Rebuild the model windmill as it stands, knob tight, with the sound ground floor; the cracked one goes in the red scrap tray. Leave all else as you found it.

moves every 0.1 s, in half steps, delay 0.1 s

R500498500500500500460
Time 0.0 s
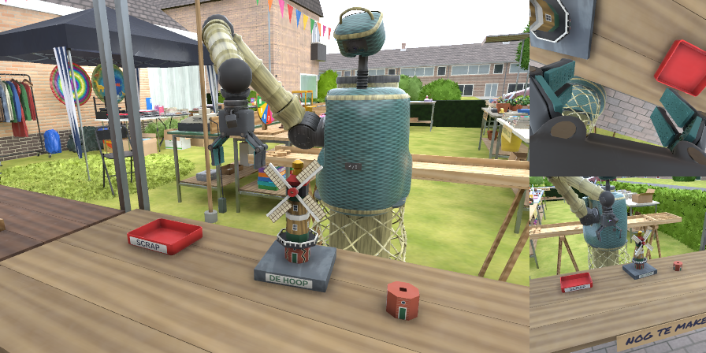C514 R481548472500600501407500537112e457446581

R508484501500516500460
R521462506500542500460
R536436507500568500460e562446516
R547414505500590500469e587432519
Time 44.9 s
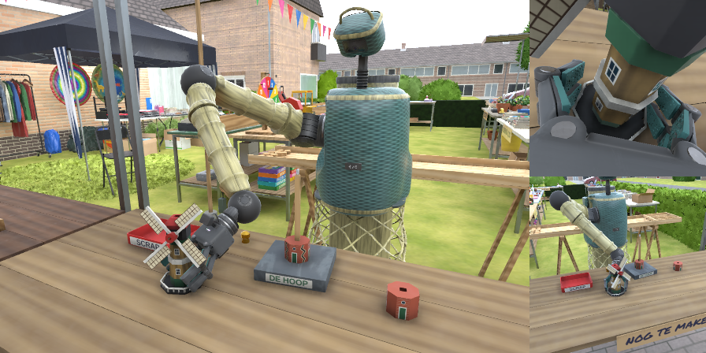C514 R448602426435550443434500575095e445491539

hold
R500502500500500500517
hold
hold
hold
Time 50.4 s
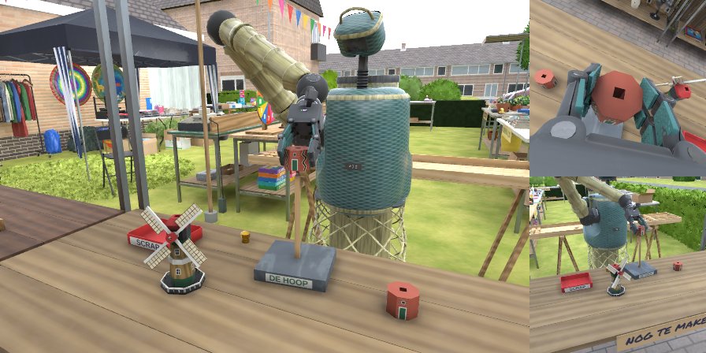C514 R517533442476562425405500530057e464444570

R388510544498504499500
R385532547500506500500e426548573
R390546549499508502500
R395554549499508502500
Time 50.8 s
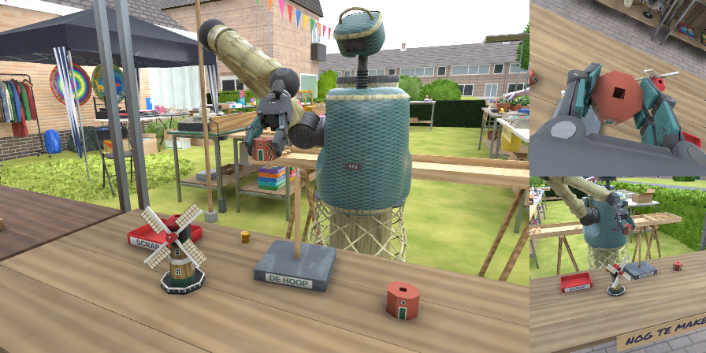C514 R496532451474562425406501533057e451450588

R395562549500506500500
R397566549502506501500
R399570548502508501500
R402570547500510500500
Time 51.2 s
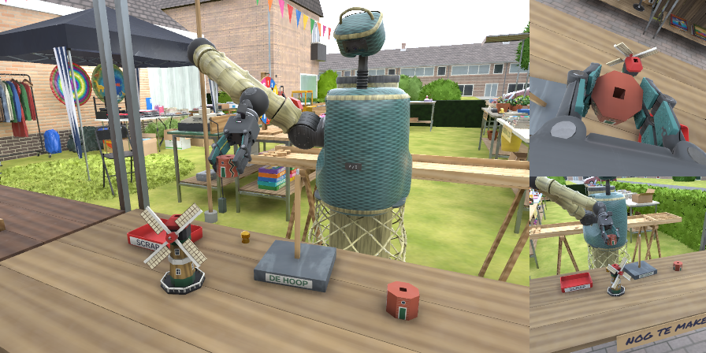C514 R475543460471561426407501537057e437464602

R402572547500510500500
R402572547501508503500
R402572547501508503500
R404572548500510500500
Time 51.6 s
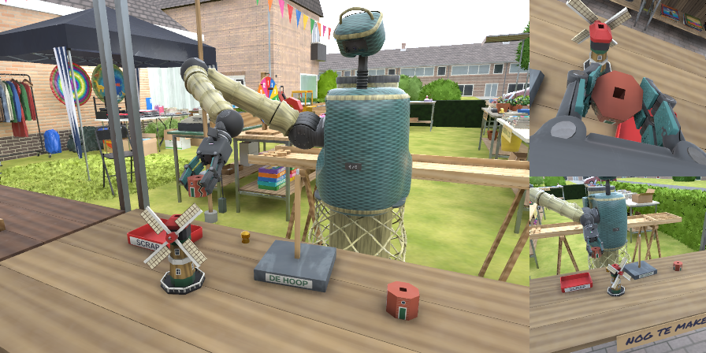C514 R450561472466561429410500543057e426481616

R404572548500510500500
R407570545500510500500
R423558536500508500500
R446540525501506503500
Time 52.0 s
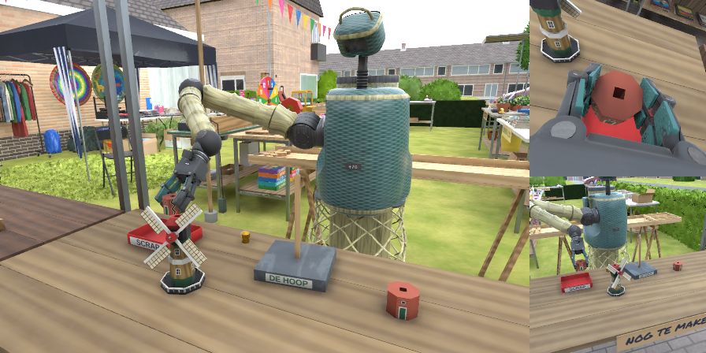C514 R429577482462562431413501549057e419501631

R474518514501504503500
R494504504
hold
hold
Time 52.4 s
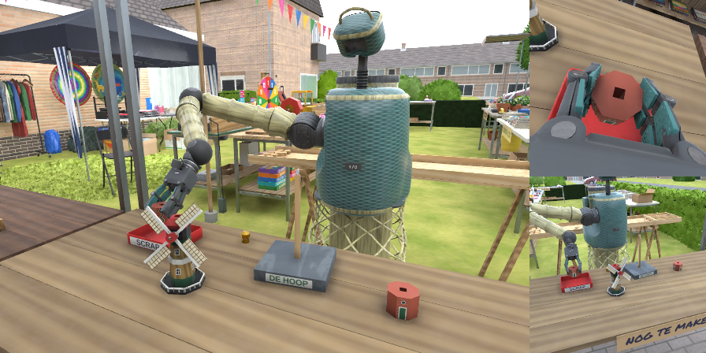C514 R422583486460561432414500551057e418508635

hold
hold
hold
R503496499
hold
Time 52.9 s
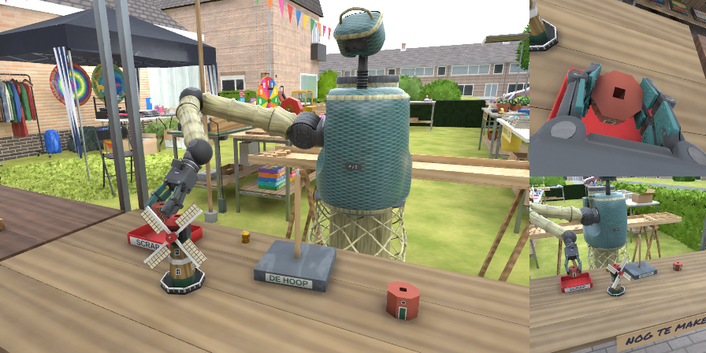C514 R422583486460561432414500551057e418508635

hold
hold
R502518501
R504538500
R503552499
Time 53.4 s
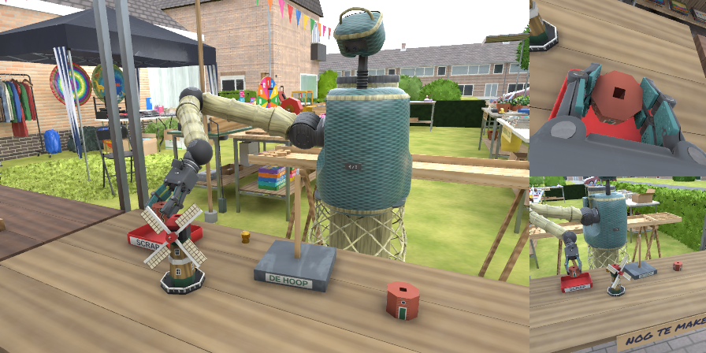C514 R422584486460562432414500551057e418508635

R503554499
R502542501
R502530501
R502524501
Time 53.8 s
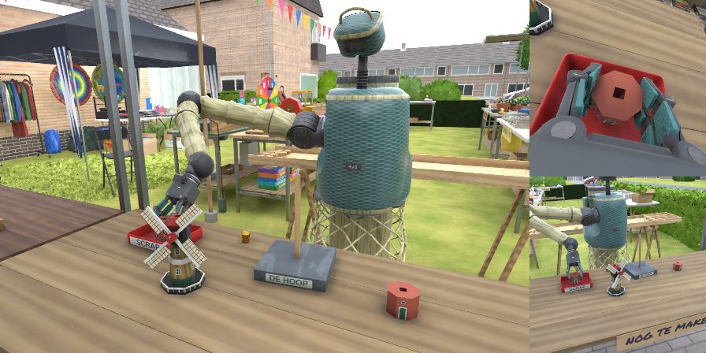C514 R422595485460561432414500551057e416512631

R503520499
R503510499
R502504501501500498500
hold
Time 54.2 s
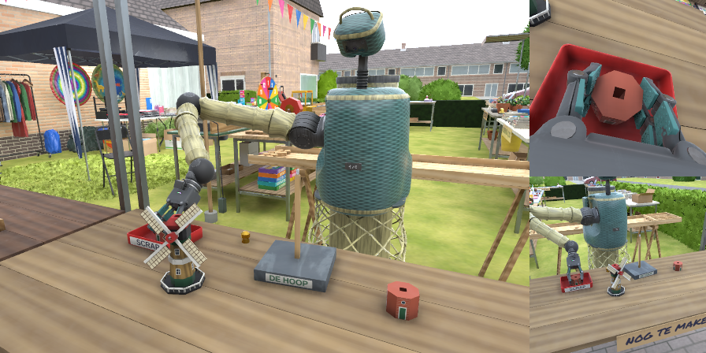C514 R423599485460561432414500551057e416514630

hold
R500502500
R500500500500500500513
hold
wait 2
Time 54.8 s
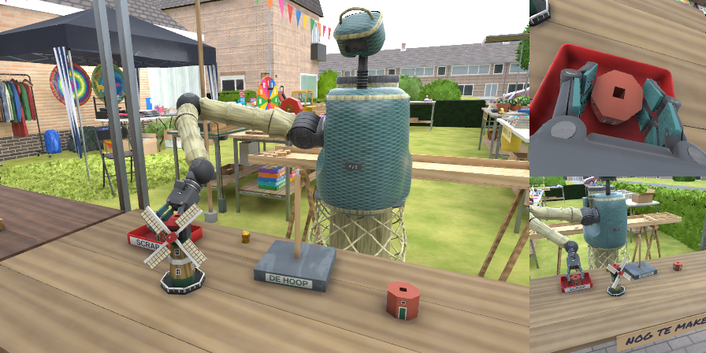C514 R422599485460561432414500551067e416514630

hold
hold
R503482503
R504464506
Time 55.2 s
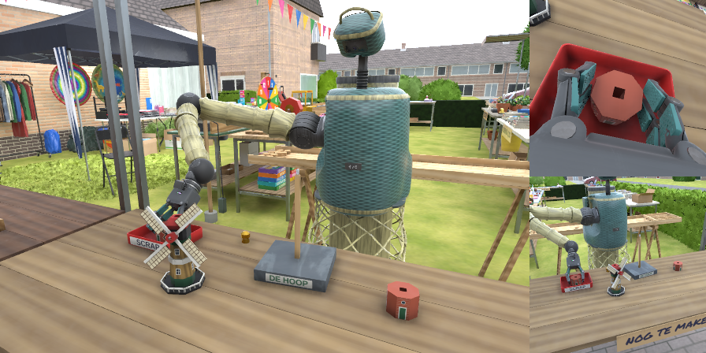C514 R422599485460561432414500551070e416514630

R505444508
R513432505500500500515e506496524
R544434491500504500500e506468483
R576444473500508500500
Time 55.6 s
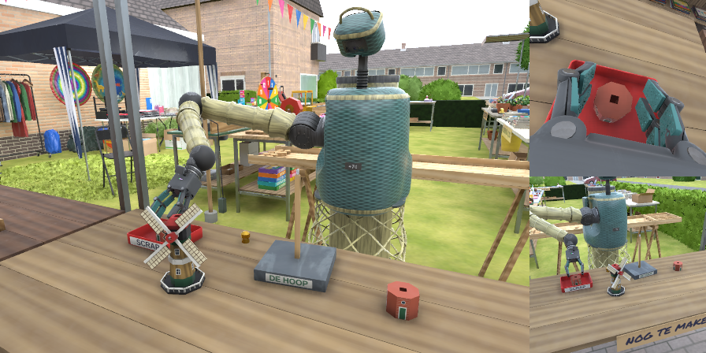C514 R425586487460561432414501551076e417513636

R602458465502506501500
R614462467502504501500
R619466471500504500500
R617474473
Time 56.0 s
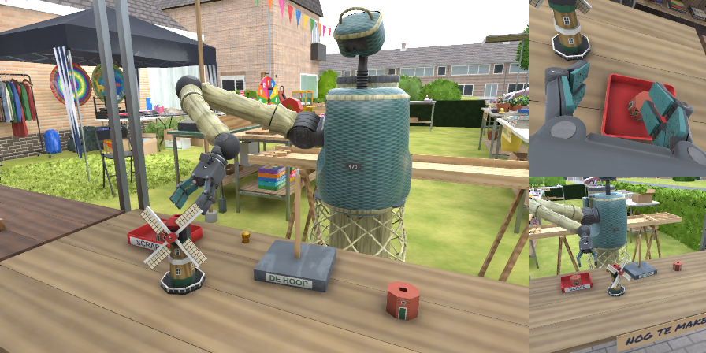C514 R447577480456561434417500555085e419496618

R614480474
R617480471
R620480470
R619484467
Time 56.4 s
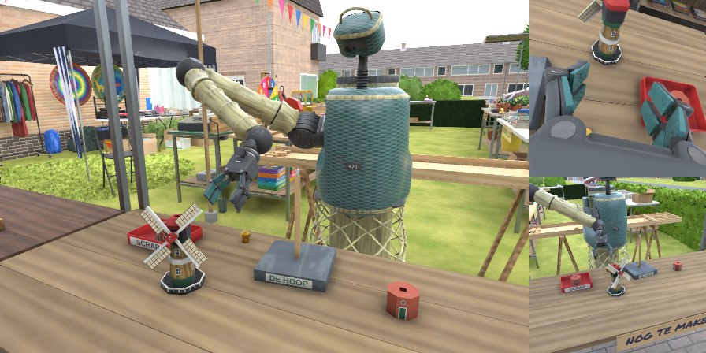C514 R472572474456561435417500556085e427481595

R617488466500498500500
R616490464500496500500
R616494462
R615496459501496498500
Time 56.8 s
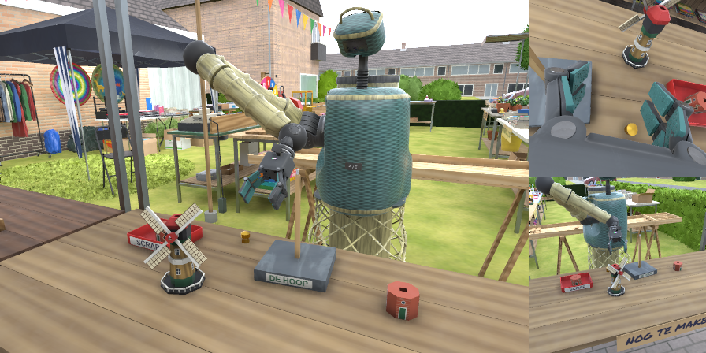C514 R495570467456561434417500555085e441469569

R615500455501494498500
R611502453500494500500e574490404
R610504449498492499500e575500406
R606508443498492499500e577502411
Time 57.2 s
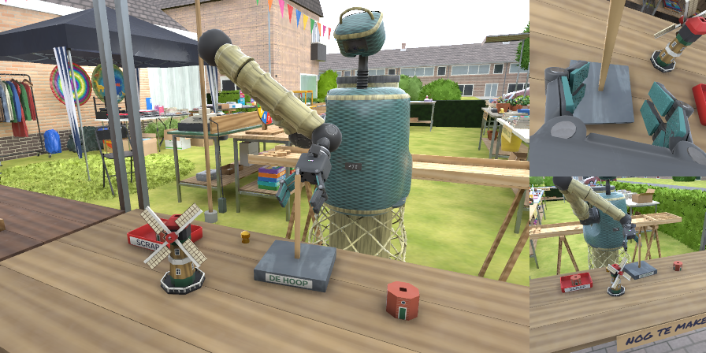C514 R523570456459562433415500552085e459464546

R604512438500492500500e580508416
R601518435500490500500e578516420
R596522429500490500500e573522424
R590524422498490499500e569530427
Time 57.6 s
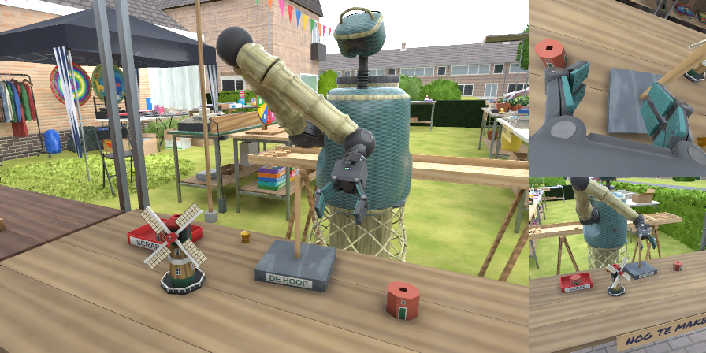C514 R543573445462562431412500548085e477466526

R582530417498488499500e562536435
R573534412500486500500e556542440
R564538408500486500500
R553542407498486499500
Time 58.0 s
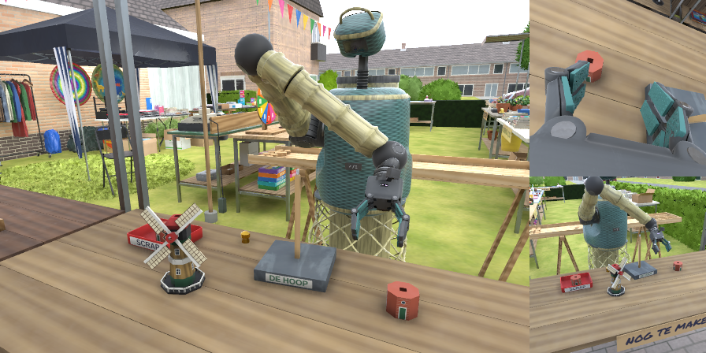C514 R563580424468562428408500540085e492473511

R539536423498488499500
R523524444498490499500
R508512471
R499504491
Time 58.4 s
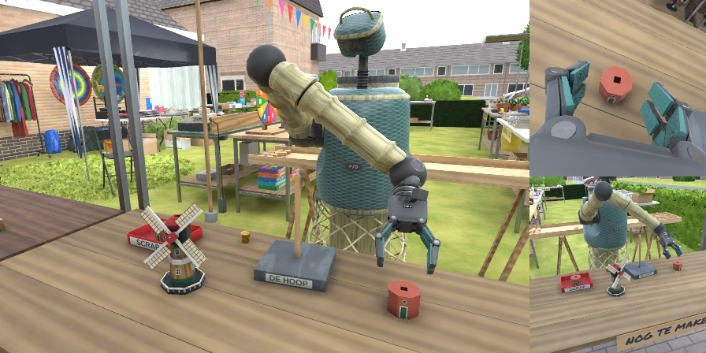C514 R572587409474562426406500533085e501482502

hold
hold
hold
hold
